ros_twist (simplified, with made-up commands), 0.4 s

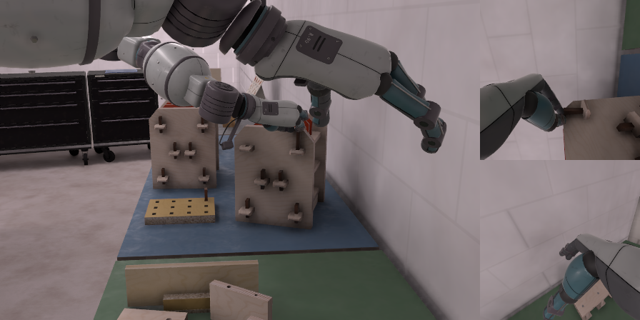R 904 -434 450, 47 51 -72, 73 -69 -1, 119, tips 21 -14 152, 34 129 154, 9 130 155. L 937 280 298, 45 78 -43, -89 39 -22, 0, tips 22 -48 153, 24 -70 155, 9 -55 93. Base. Camera 704 -1005 565, 7 96 -26, 100 -7 -1

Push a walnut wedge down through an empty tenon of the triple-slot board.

right_twist: {linear: {x: 0.000, y: 0.000, z: 0.000}, angular: {x: 0.00, y: 0.00, z: 0.00}}
right_gripper: {position: 0.119}
right_thumb: {thumb_x: 0.000, thumb_y: 0.000, thumb_z: 0.000}
right_index: {index_x: 0.000, index_y: 0.000, index_z: 0.000}
right_middle: {middle_x: 0.000, middle_y: 0.000, middle_z: 0.000}
left_twist: {linear: {x: -0.009, y: 0.006, z: -0.013}, angular: {x: 0.00, y: 0.00, z: 0.00}}
left_gripper: {position: 0.000}
left_thumb: {thumb_x: 0.000, thumb_y: 0.000, thumb_z: 0.000}
left_index: {index_x: 0.003, index_y: 0.003, index_z: -0.001}
left_middle: {middle_x: 0.000, middle_y: 0.000, middle_z: 0.000}
cmd_vel: {linear: {x: 0.000, y: 0.000}, angular: {z: 0.000}}
